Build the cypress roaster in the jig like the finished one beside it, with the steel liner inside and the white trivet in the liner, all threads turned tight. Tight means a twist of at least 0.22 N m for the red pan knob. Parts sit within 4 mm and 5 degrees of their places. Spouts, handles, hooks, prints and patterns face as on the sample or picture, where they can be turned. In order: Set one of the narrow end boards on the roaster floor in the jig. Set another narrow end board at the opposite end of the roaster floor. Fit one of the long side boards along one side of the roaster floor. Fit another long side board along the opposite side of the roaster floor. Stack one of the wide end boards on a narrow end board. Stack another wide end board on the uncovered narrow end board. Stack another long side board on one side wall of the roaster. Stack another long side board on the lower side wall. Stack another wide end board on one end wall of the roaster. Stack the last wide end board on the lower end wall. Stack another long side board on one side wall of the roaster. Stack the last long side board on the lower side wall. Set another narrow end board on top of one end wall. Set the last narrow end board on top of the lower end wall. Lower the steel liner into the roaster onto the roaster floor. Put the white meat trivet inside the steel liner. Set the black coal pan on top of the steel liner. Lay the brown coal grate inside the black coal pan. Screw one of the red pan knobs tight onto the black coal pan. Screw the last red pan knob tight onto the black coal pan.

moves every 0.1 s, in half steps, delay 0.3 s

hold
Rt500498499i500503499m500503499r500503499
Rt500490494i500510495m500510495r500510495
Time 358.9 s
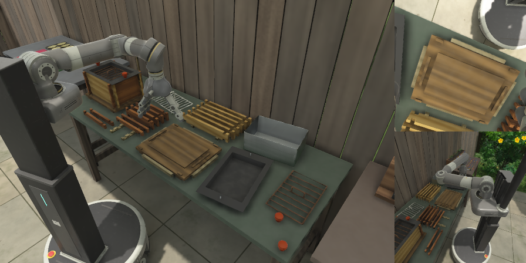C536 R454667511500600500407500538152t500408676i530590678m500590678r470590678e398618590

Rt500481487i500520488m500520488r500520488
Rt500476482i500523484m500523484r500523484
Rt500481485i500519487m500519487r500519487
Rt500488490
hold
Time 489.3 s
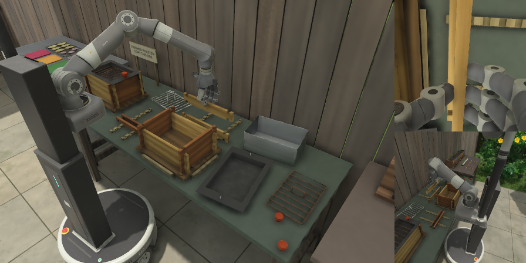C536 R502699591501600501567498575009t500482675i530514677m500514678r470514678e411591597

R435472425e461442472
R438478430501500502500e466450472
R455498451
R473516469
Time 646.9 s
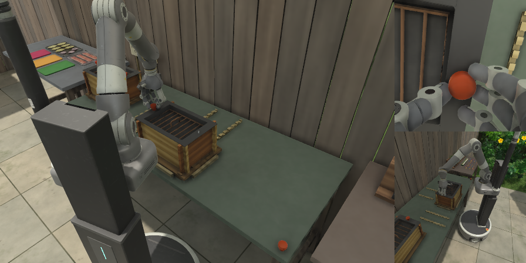C536 R436693577499600499420500559023t500478675i530518678m500524679r470508675e424560504

R504500489499604498500t500519492i500490496m500483495r500499499e464500500
R501500488500610500500t500522491i500489496m500482495r500497499e461500497
R499500489500610500500t500523490i500488496m500481494
R497500490498610501500r500497499
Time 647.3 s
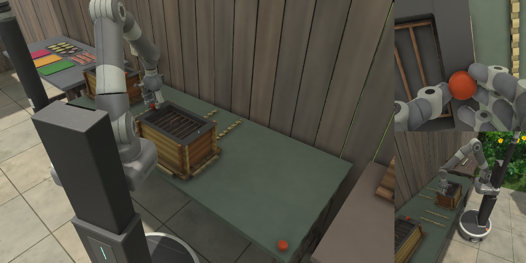C536 R436693576499600500467500595023t500478675i530518677m500524679r470508675e419559503

R496500491498608501500
R495500494499590498500t500522491
R496500496499570498500
R496500497498560501500t500521491r500501501
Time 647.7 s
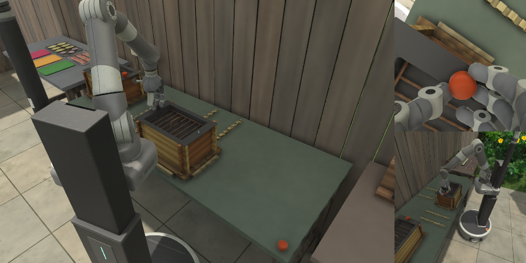C536 R436693573498600501548500588022t500479675i530518678m500524679r470505673e411560502

R495500498498558501500
R495500498500558500500t500520491m500482494e470510502
R495500498500558500500i500489496
R495500498500556500500t500520492
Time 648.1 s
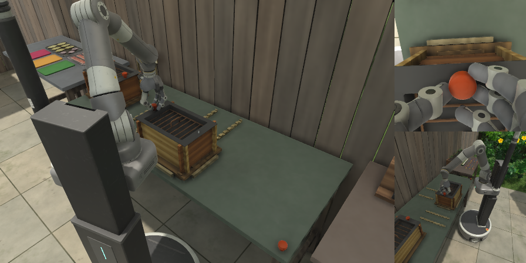C536 R435693573499600501581500558022t500479675i530518678m500524679r470505674e406561502

R496500500498556501500t500519492r500501500
R496500500498558501500
R496500500500558500500
R496500502500558500500
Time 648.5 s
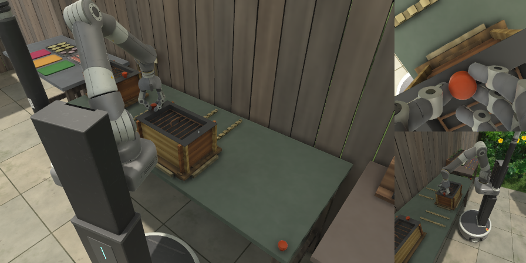C536 R433693572500600501599500513023t500479675i530518678m500524679r470506674e399563502

R496502502501558502500
R496502502501558502500
R496500502500558500500e462522505
R497500504500558500500
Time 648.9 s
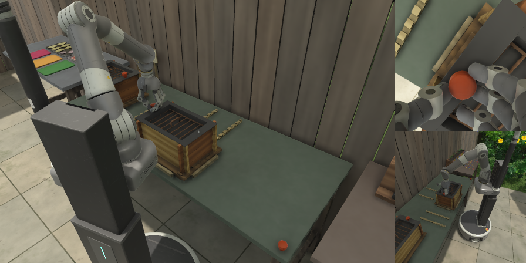C536 R432693573501600501595500468023t500479675i530518678m500524679r470507674e393565503

R497502504500558500500
R497502504500558500500
R498500505500558500500
R498502505500558500500
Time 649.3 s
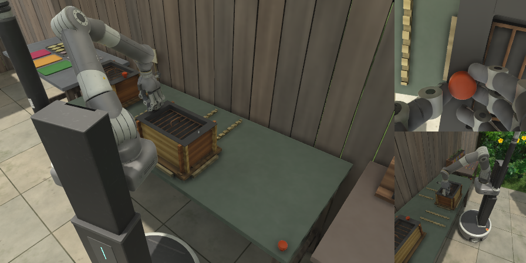C536 R431693574501600501575500434022t500479675i530518678m500524679r470507674e385570504

R500502504501558502500
R500500504501558502500
R500500504500558500500
R502502504500558500500
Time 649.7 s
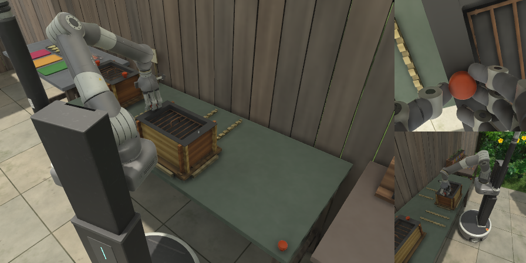C536 R431693575501600500534500406022t500479675i530518678m500524679r470507674e379576506

R502502504500554500500
R502500504500536500500
hold
Rt500518492m500483495
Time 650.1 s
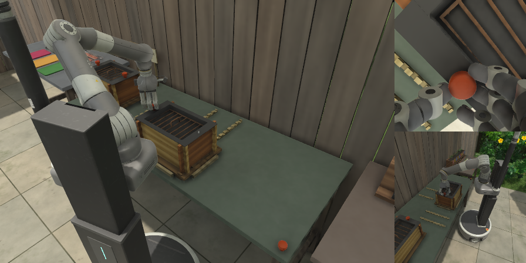C536 R431693576501600500496500400022t500478675i530518678m500524679r470507674e373582508

Rt500513495i500492497m500486496r500503501
Rt500511496i500494498m500489497r500502501
Rt500504499i500498499m500496499r500501500
Rt500499500i500501500m500501500r500499499
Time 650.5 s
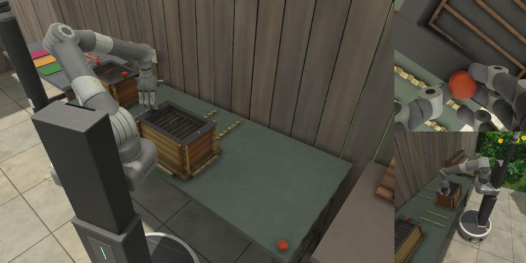C536 R431693576501600499485500401023t500478675i530519678m500524679r470508675e372583508

Rt500498500i500502500m500502500r500501500
R499502498500496500500t500497500i500503500m500503500r500503500
R498502496500476500500t500496500i500504500m500504500r500504501
R500500496500452500500t500491500i500509500m500507499r500516502
R503500492500424500500t500493500m500502499r500517503
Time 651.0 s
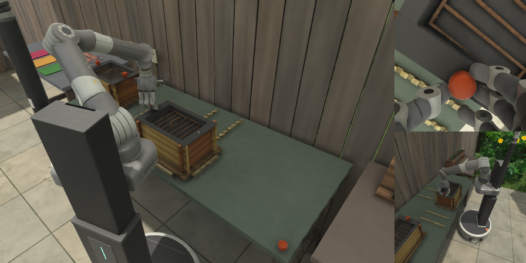C536 R431694576501600499489500401029t500475676i530521678m500527679r470510675e372583508

R502500490501400502500t500496500r500514502
R504498489501390502500r500508501
R506498490500388500500m500499500r500504501
R506500490500386500500m500499500
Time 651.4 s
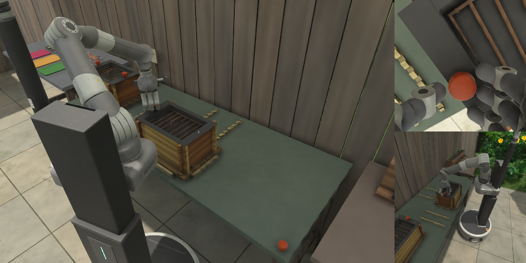C536 R431694574501600500550500414039t500468676i530529678m500531678r470526677e380575506

R508500494500386500500e555466490
R511498495500388500500e553472494
R510498497500388500500e554476495
R512500501500386500500e555480497
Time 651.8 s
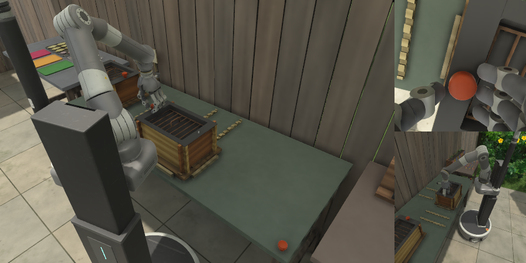C536 R433694573500600501598500483038t500468676i530530678m500530678r470529678e393565503

R513500503500388500500e552486501
R510498506501388502500e549490500
R507500505500386500500
R508500507500386500500
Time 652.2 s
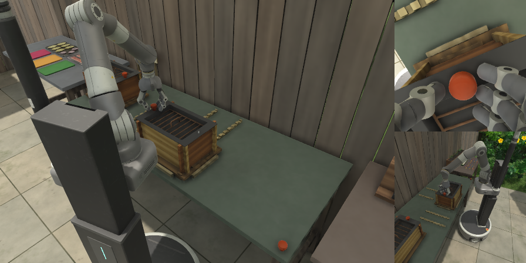C536 R435694573500600501577500564038t500468676i530530678m500530678r470529678e405561503

R506500508498388501500
R503500510500388500500
R501500511500390500500
R500498509500408500500
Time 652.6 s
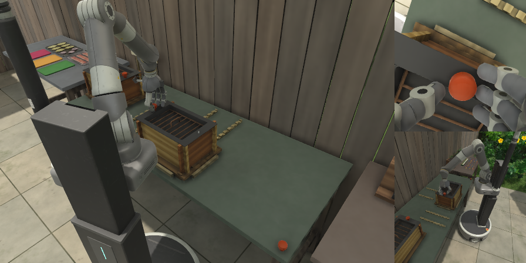C536 R436694574499600500512500599038t500468676i530530678m500530678r470529678e415560503

R499500507500430500500
R498500505500442500500
R497500504500446500500e508500503
R497500504500466500500
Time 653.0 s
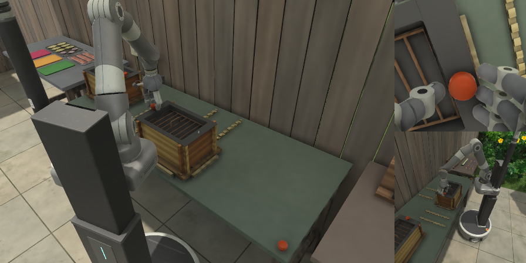C536 R436694576499600499444500583038t500468676i530530678m500530678r470529678e421560504

R498500501500488500500
hold
hold
Rt500503500i500497500m500496500r500497500
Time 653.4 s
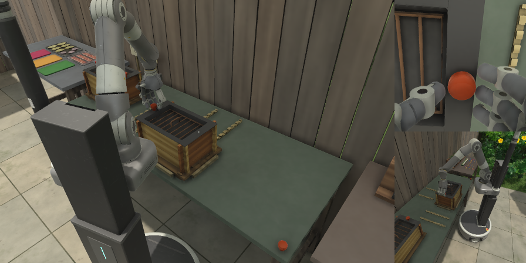C536 R436694577500600499424500565038t500468676i530530678m500530678r470529678e423560504

Rt500512500i500489500m500488500r500488500
Rt500512500i500489500m500488500r500488500
Rt500504500i500497500m500499500r500498500
Rt500504497i500501499m500497497r500501498
Rt500514493i500497497m500490495r500497497
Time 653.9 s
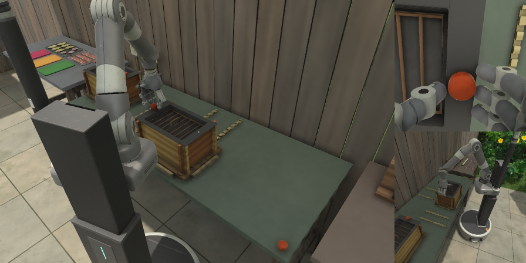C536 R436694577500600499425500566028t500474676i530524678m500525679r470523678e422560504

Rt500523489i500491496m500484494r500490496
Rt500523490i500491497m500484495r500490497
Rt500523489i500490497m500481494r500491497
Rt500523490i500489497m500480494r500495499
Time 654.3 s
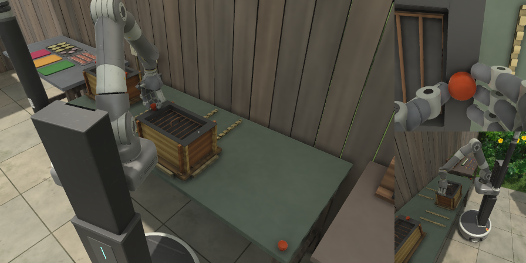C536 R436694577500600499425500566024t500478674i530520676m500525678r470517675e423560504

hold
Rm500479494
Rt500523490r500499500
R498498501500502500500
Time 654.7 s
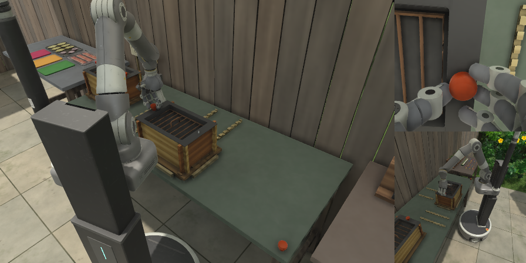C536 R436694577499600499425500566023t500479674i530519676m500525678r470508673e423560504

R500498500500512500500
R501498497500524500500
R501498497499532498500
R501498497499534498500t500522491m500480494
R501498497500536500500t500516494i500493498m500483495r500503502
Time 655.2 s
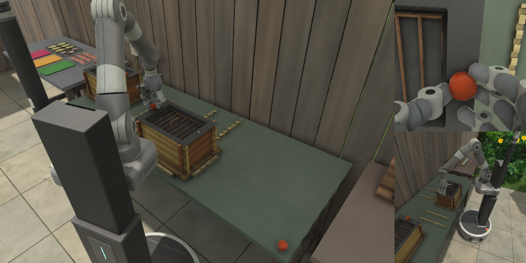C536 R436694577499600500429499570023t500479674i530519676m500525678r470508673e422560504

R500498496498538501500t500518492i500492497m500482494r500503501
R500498496498542501500t500521491i500490497m500481494r500501500
R500500496500544500500t500518492i500491497m500482494r500501500
R500498496499546498500t500521491i500490497m500481494r500499500
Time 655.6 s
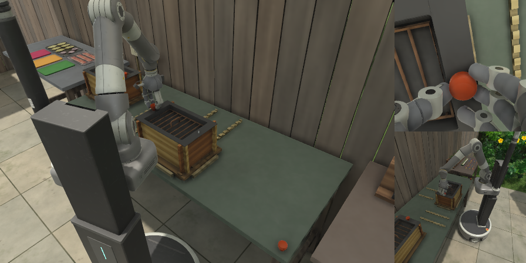C536 R436694576499600500450499587023t500479675i530519677m500525679r470509674e420560504

R499498494499548498500t500524489i500489496m500479493r500498499
R497500495500550500500
R497498495500554500500i500487496m500478493r500497499
R497498495498556501500t500524489e475502499
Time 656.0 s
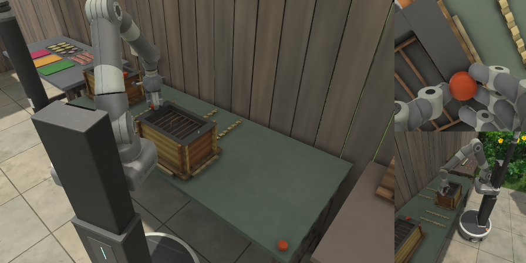C536 R436694575499600500483500598023t500479675i530519677m500525678r470509674e417559503

R497500495498556501500
R496500496500558500500
R496500496500558500500
R496500496498556501500
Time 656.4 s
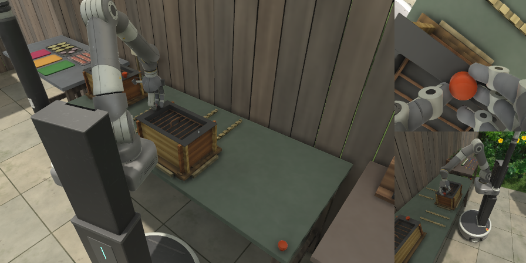C536 R436694574499600501524500597023t500479675i530519677m500525679r470506673e413560503

R494500496498556501500
R494500496497556499500
R494498496500558500500
R495500498500558500500
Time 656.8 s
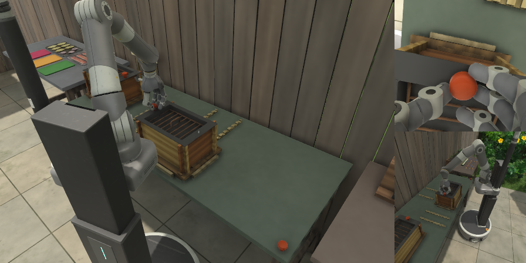C536 R435694573499600501563500578023t500479675i530519677m500525679r470506673e409560502

R495500498498556501500
R493500499498556501500e468512503
R493500499498558501500
R494500501500558500500t500523490i500487495
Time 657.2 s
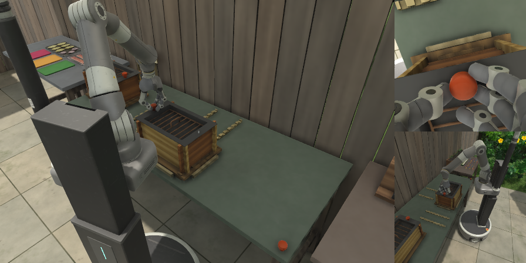C536 R434694573500600501592500538023t500479675i530519677m500525679r470506673e403561502

R494500501500556500500
R494500501499556503500
R495500503499556503500
R495500503500556500500
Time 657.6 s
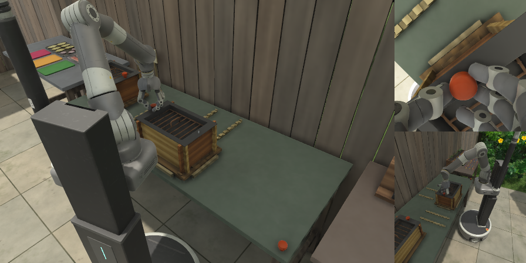C536 R433694573501600502600499500023t500480675i530519677m500525679r470506673e396564502

R495500503500558500500
R496500504500558500500
R497500504501556502500t500522491r500501501
R497500504501556502500
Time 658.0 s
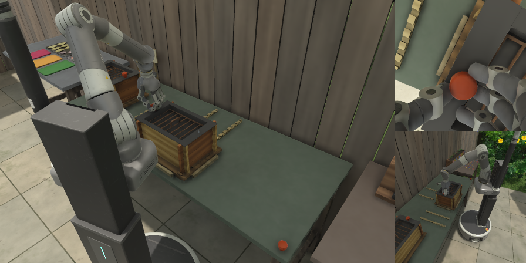C536 R432694573501600501591499458023t500480675i530519677m500525679r470506673e390567503

R498500505500556500500t500520491i500488495m500479493e466526508
R498500505500558500500t500515494i500491496m500482494r500504501
R498500505500558500500t500516494i500490496m500481494r500503501
R501500506501558502500t500518493i500489496m500480494r500501500
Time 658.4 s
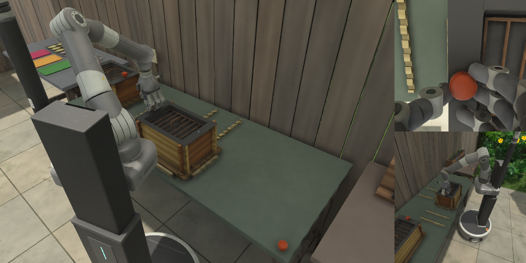C536 R431694574501600501564500423023t500479675i530519677m500525679r470507674e383572505

R501500506501556502500t500521491i500487495m500478493r500498499
R500500496500480500500
Ri500489496
Ri500487495
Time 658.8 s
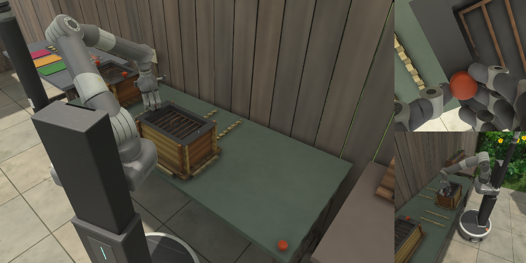C536 R431694576501600500522500403022t500480675i530517676m500525679r470509674e377577507

R500500500
hold
R500500500500506500500
R499500503500522500500
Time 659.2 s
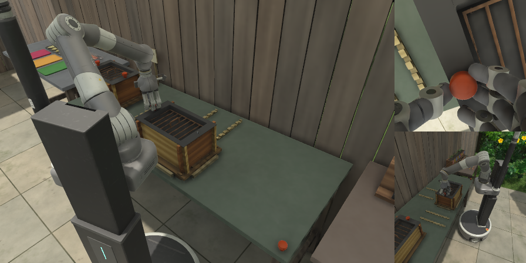C536 R431694575501600500539500408022t500480675i530519677m500525679r470508674e380575506

R499500503500526500500t500518492i500489495m500480493r500501500
hold
R500500500t500519492i500489496m500479493
Rr500499500
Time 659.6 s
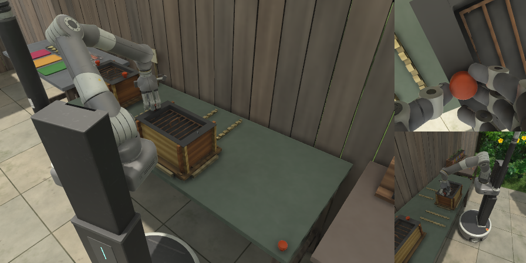C536 R431694575501600500530499404022t500480675i530518677m500525679r470508674e378577506

Rt500520492i500488496
R500500500500504500500t500511496i500493498m500488497
Rt500501500i500499500m500499500r500501500
Rt500499500i500501500m500501500r500502500
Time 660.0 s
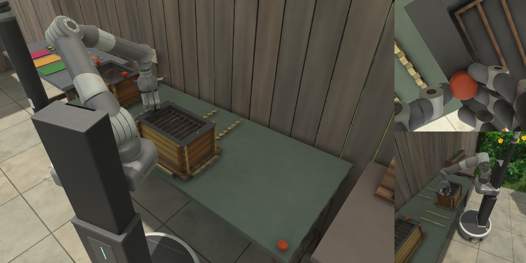C536 R431694575501600500527499404023t500479675i530518677m500526679r470507674e378577506

Rt500497500i500503500m500502500r500504501
Rt500497499i500504499m500503499r500505500
Rt500493499i500509500m500506499r500512501
Rt500487500i500515501m500509499r500518503
Rt500490500i500515501m500505499r500517503
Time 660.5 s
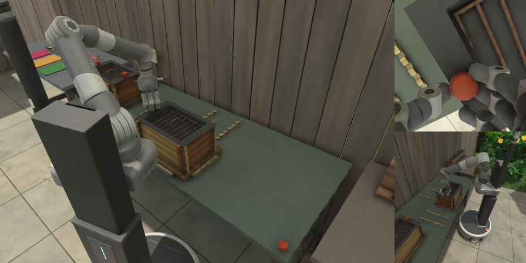C536 R431694575501600500526499404030t500476675i530521676m500529679r470512674e378577506

Rt500494501i500506501m500501500r500512503
Rm500498500
Rr500503501
Ri500499500
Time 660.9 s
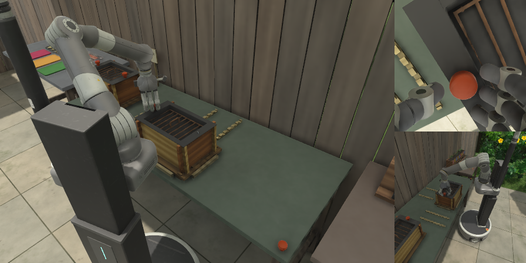C536 R430694575501600500526499403046t500466675i530535678m500535678r470529677e378577506

Rr500501500
Rr500501500
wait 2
R500480500
R502460499
R505448493
R512448483
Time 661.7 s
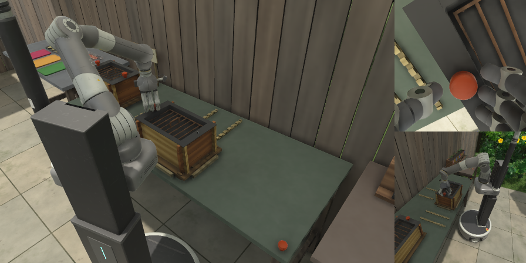C536 R431693575501600500526499403045t500465676i530534678m500533678r470533678e378576506

R531458460
R553472435
R563488421
R566502418
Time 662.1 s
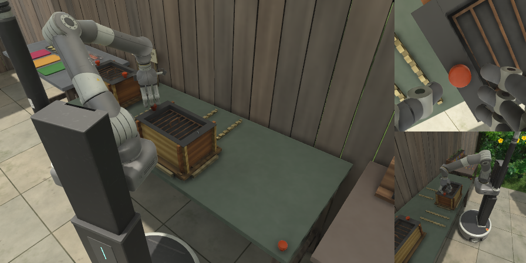C536 R434682571501600500526500403045t500465676i530534678m500533678r470533678e380569499

R564510418
R564514418499498498500
R566516418
R566516418
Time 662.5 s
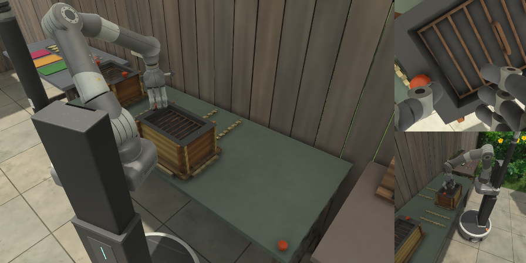C536 R446681555501600500526500403045t500465676i530534678m500533678r470533678e388561493

R565516420
R565516420
R564516418
R564518418498500501500
